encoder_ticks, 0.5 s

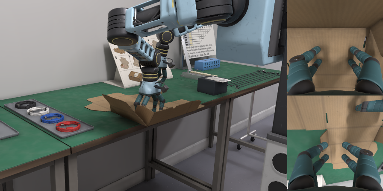R joints 91 27 -116 81 92 -54 -32, 555 -104 98, 16 13 -98, 4 99 14, 33, tips 19 -25 131, 19 25 131, -19 25 131, -19 -25 131. L joints 76 15 -109 81 81 -67 -22, 446 29 19, -3 0 -100, 4 100 0, 70, tips 19 43 131, 19 -43 131, -19 -44 131, -19 43 131. Torso joints 756. Base. Camera -353 907 426, 66 -70 -27, -72 -69 3
3088,2354,733,2972,3092,1432,1679,33,19,-25,131,19,25,131,-19,25,131,-19,-25,131,2910,2215,810,2965,2967,1289,1794,70,19,43,131,19,-43,131,-19,-44,131,-19,43,131,756,0,0,2048

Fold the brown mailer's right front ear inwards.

3083,2347,736,2956,3099,1430,1667,34,19,-25,131,19,25,131,-19,25,132,-19,-24,130,2893,2203,809,2928,2965,1301,1775,71,19,43,131,19,-43,131,-19,-44,131,-19,43,131,755,0,0,2048
